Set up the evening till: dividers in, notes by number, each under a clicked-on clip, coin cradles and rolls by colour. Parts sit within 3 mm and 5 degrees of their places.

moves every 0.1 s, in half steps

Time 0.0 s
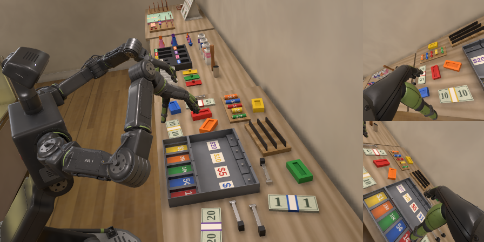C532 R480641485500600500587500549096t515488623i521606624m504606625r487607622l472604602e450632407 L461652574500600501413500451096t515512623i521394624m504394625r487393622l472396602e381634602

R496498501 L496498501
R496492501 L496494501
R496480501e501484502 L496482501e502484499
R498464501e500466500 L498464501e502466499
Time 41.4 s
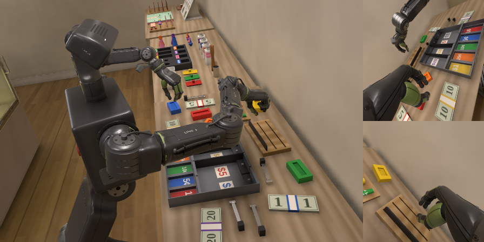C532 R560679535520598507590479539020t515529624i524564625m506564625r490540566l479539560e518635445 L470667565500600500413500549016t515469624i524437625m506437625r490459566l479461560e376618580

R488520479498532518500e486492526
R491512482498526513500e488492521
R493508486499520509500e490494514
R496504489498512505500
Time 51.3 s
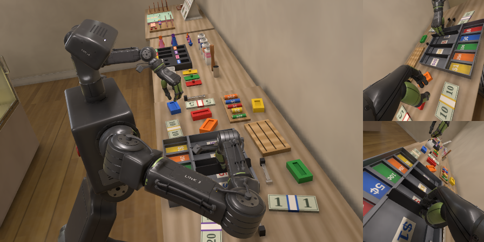C532 R515694474502600505491495599000t514542623i523553625m507554626r490543556l478542551e517643370 L470667565500600500413500549016t515469624i524437625m506437625r490459566l479461560e376618580

R501510485520500503500t508537477i494477487m497474481
hold
hold
R498504494500500500500
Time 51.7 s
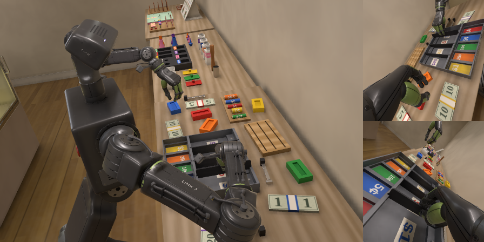C532 R515695473500598518491482598000t514541623i524553625m506553626r490543556l478542551e514644365 L470667565500600500413500549016t515469624i524437625m506437625r490459566l479461560e376618580

Ri494479488m497475482
hold
R498506494
R498518494
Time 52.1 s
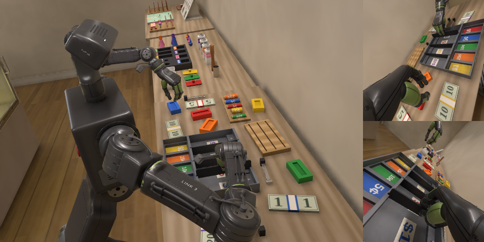C532 R515695473501598519491482598000t514541623i523553625m507554626r490543556l478542551e514644365 L470667565500600500413500549016t515469624i524437625m506437625r490459566l479461560e376618580

R498532494t508537478i494477488
R498544494t508540474i495478488m497477485
R499548496t506531483i496483492m498482490
R498532494t502512496i498494498m499494497
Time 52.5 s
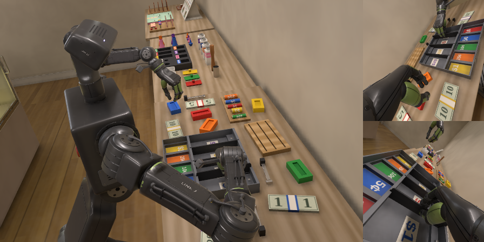C532 R515699472501598519491481598000t514542623i523553625m507554625r490543556l478542551e513646365 L470666564500600500413500549016t515469624i524437625m506437625r490459566l479461560e376618580

Rt500499500i500501500m500501500
Rt500497500i501502500m500502500
Rt500495499i500505499m500504499
Rt501492500i500508499m500508499r500498503l500499504
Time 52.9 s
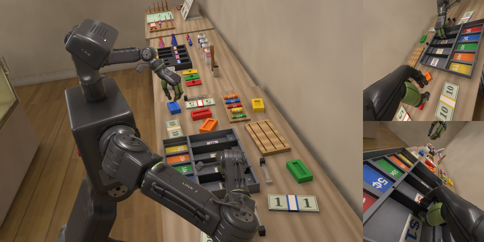C532 R515703472500598518491482598005t514537622i523558625m507558625r490543556l478542551e513648365 L470667565500600500413500549016t515469624i524437625m506437625r490459566l479461560e376618580

Rt501491501r500497504l500499503
Rt501495502i501503501m500504500r500498507l501498506
Rr500500504l500499503
Rm500499501r500500503l500500503
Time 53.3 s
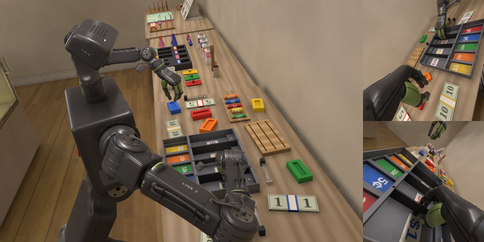C532 R515703472500598518491482598017t515531624i524562626m507563625r490541563l478540557e513648365 L470667565500600500413500549016t515469624i524437625m506437625r490459566l479461560e376618580

Rm500499500r500500502l500500502
hold
Rr500500502
R499496498r500500502l501500501
R499482498
R499466498t500495500i500506500m500506500
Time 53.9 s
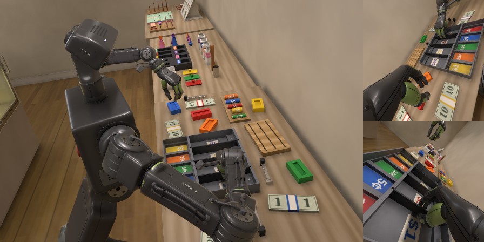C532 R515701472500598518491482598017t515531624i524562626m507562625r490541566l479540559e513647365 L470667565500600500413500549016t515469624i524437625m506437625r490459566l479461560e376618580

R499444498t500483500i500518500m500518500l500499501e508472497
R503430497t500472500i500529500m500528500e509464495
R521428486498502501500t500475500i499525500m500525500
R544438474496506501500
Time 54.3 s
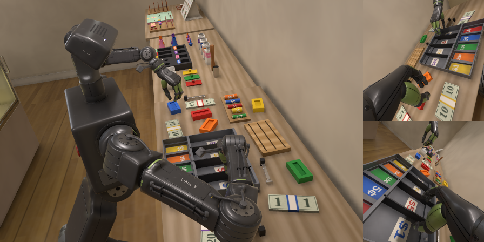C532 R518687470500599517492483598072t515504625i524591626m507591625r490541566l479539560e514640364 L470667565500600500413500549016t515469624i524437625m506437625r490459566l479461560e376617580

R567466461496508499500
R582496451494508500500
R589508447494510500500
R589508447494510500500
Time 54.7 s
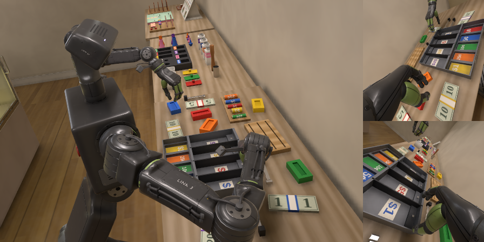C532 R536685460501599513499487599078t515501625i523593626m507594625r490541566l479539560e512637360 L470667565500600500413500549016t515469624i524437625m506437625r490459566l479461560e376617580

R589510447492510501500
R589508447492510501500
R588508449494508500500
R590508449494510500500
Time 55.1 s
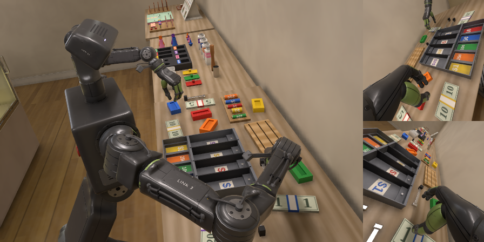C532 R556688449501600507506493600078t515501625i523593626m507594625r490541566l479539560e513637360 L470667565500600500413500549016t515469624i524437625m506437625r490459566l479461560e376617580

R590508449494510500500e512496517
R586508450492510501500
R582508451492508501500
R574506457494508500500
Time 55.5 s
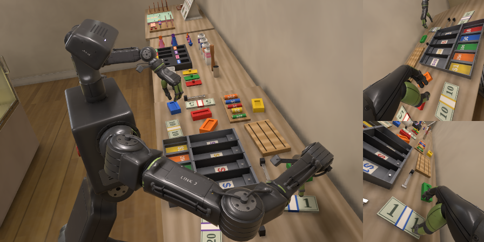C532 R575690439500600502513498599078t515501625i523593626m507594625r490541566l479539560e516637366 L470666565500600500413500549016t515469624i524437625m506437625r490459566l479461560e376617580

R556504467496506499500
R537502478497504499500
R517498488
hold
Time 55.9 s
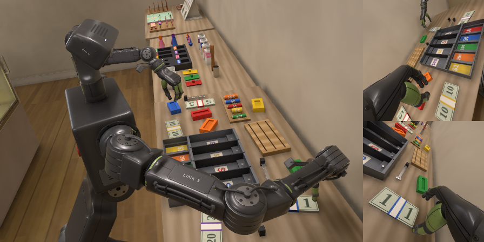C532 R582691435500600501515499599078t515501625i523593626m507594625r490541566l479539560e519637370 L470666565500600500413500549016t515469624i524437625m506437625r490459566l479461560e376617580

hold
hold
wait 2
R498498501
hold
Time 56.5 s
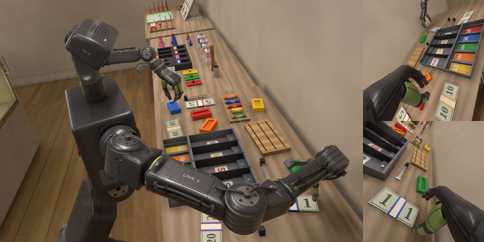C532 R582691435500600501515499599078t515501625i523593626m507594625r490541566l479539560e519637370 L470666565500600500413500549016t515469624i524437625m506437625r490459566l479461560e376617580

R498498501
hold
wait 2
R497512499
R497528497498502501500
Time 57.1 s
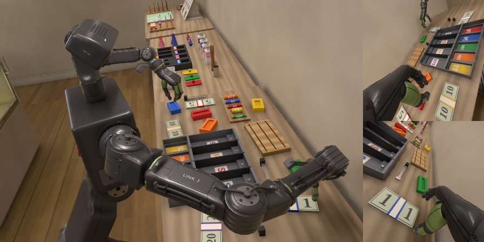C532 R582692435500600501515499599078t515501625i523593626m507594625r490541566l479539560e519638370 L470666565500600500413500549016t515469624i524437625m506437625r490459566l479461560e376617580

R499546496
R499556496
R497556497
R497548497e501516510
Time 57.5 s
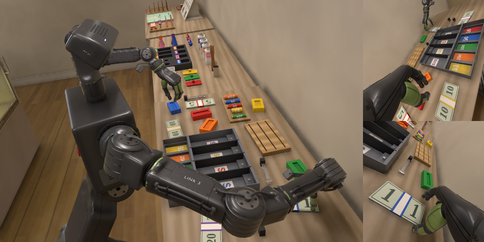C532 R582703435500600500516500599078t515501625i523593626m507594625r490541566l479539560e518643372 L470667565500600500413500549016t515469624i524437625m506437625r490459566l479461560e376617580

R499536496
R499524498
R497512499
hold
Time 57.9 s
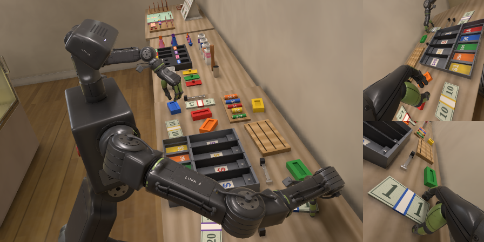C532 R582708435500600501517499599078t515501625i523593626m507593625r490541566l479539560e518644373 L470666565500600500413500549016t515469624i524437625m506437625r490459566l479461560e376617580

R497504499498498501500
Rt500504500i501497500m500495501
hold
Rm500495501
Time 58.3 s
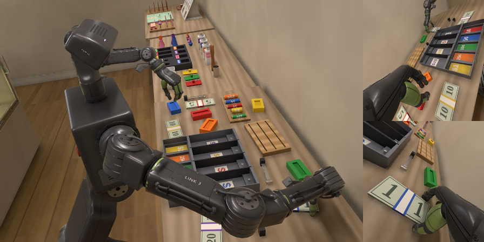C532 R582708435500600501516499599073t515503625i524591626m507592625r490541566l479539560e518644373 L470667565500600500413500549016t515469624i524437625m506437625r490459566l479461560e376618580

Rt500504500i500497500m500495500
Rt500504500i500497500m500495500
Ri500497500
Rt500504500i500496500m500495500
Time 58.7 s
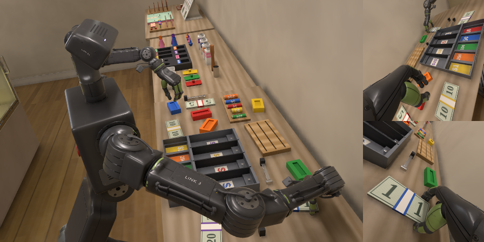C532 R582708435500600501516499599067t515507625i524590626m507589625r490541566l479539560e518645373 L470667565500600500413500549016t515469624i524437625m506437625r490459566l479461560e376618580

Rt500504500m500495500
Ri500496500m500495500
Rt500499500i500496500m499500500
Ri500496500
Ri500495500
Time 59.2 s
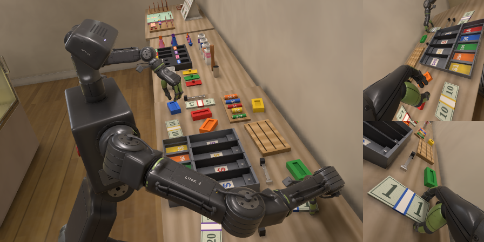C532 R582708435500600501516499599065t515507625i524587625m506587625r490541566l479539560e518644373 L470667565500600500413500549016t515469624i524437625m506437625r490459566l479461560e376618580

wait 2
Ri500495500
hold
Ri499499500m500499500
Rt501519499i499491500m500491499r500500499l500501499
Rt503538493i498481498m500482497r500500497l501500497
Rt505550485i498473496m500476494
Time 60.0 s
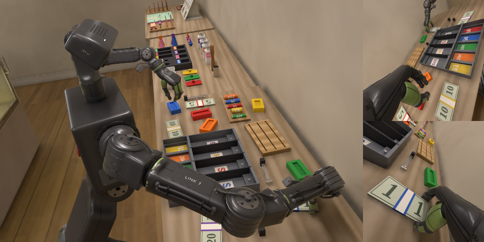C532 R582708435500600501516499599062t515509625i524586625m506586625r490541565l479539559e518644373 L470667565500600500413500549016t515469624i524437625m506437625r490459566l479461560e376618580

Rr500500497l501501497
Rt504549484i498471495m499473493r500500497l501500497
Rt504548484
Rr500500497l500500498
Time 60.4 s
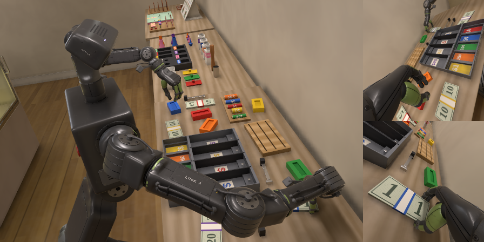C532 R582708435500600501516499599059t515511625i524585625m506586625r491540561l480539555e518644373 L470667565500600500413500549016t515469624i524437625m506437625r490459566l479461560e376618580

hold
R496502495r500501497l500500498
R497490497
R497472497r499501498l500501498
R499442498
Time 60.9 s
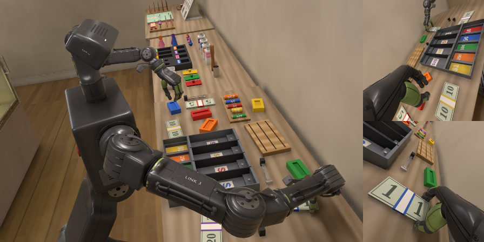C532 R582706435500600500516500599059t515511625i524585625m506585625r490541558l479539552e518643373 L470667565500600500413500549016t515469624i524437625m506437625r490459566l479461560e376618580

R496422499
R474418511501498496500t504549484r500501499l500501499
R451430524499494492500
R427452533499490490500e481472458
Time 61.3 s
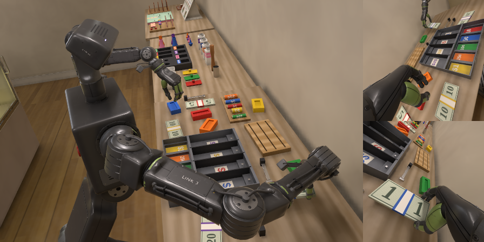C532 R577691437503600499514500599059t515510625i524585625m506585625r490542556l478541551e517637366 L470666565500600500413500549016t515469624i524437625m506437625r490459566l479461560e376617580

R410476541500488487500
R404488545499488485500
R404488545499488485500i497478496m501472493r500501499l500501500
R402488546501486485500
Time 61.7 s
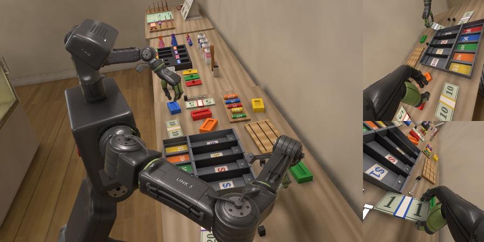C532 R558687446515599498505501600056t509511624i524578625m506586625r490542556l478541551e512634359 L470666564500600500413500549016t515469624i524437625m506437625r490459566l479461560e376618580

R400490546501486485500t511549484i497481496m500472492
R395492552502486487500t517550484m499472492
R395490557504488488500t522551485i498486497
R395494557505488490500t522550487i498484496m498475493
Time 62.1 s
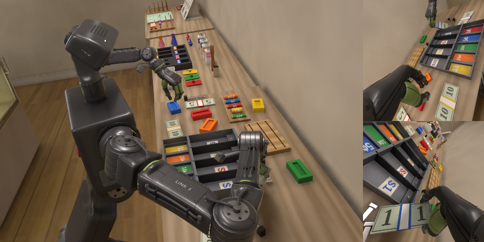C532 R542684452527596499497502600053t492510620i523572625m508584626r490543556l478542551e511634357 L470666564500600501413500549016t515469624i524437625m506437625r490459566l479461560e376618580

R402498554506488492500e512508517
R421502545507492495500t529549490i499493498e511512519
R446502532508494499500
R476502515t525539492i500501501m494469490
